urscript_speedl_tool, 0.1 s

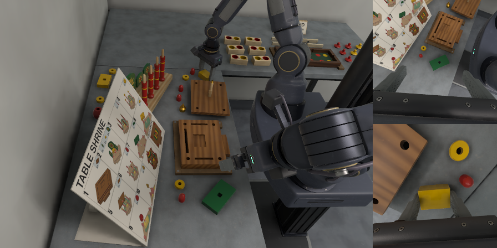R 163 764 1057, 0 100 0, -65 0 76, 55. L 177 462 360, -20 85 48, 93 0 37, 110. Base. Camera 1587, 7 72 69, 100 -10 0

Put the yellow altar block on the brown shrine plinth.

speedl(in_tool([0.007, 0.002, -0.101, 0.01, -0.01, 0.04]), a=5) # right
rq_move(151) # right
speedl(in_tool([0.003, -0.002, 0.002, 0.00, 0.00, 0.00]), a=5) # left
rq_move(0) # left
set_base([0.000, 0.000, 0.00])
